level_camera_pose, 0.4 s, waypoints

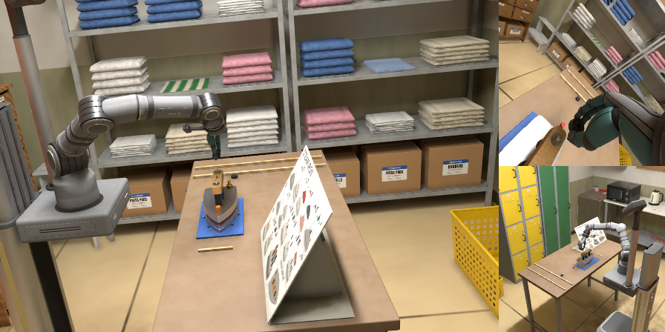R -157 533 1499, 1 100 1, 2 -1 100, 20, tips 13 23 104, 20 55 105, 5 55 105. Base. Camera 728, -3 36 93, 100 9 0
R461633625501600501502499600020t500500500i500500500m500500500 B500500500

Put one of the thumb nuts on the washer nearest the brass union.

R461634622500600500499500600005t501508498i500497500m500496499
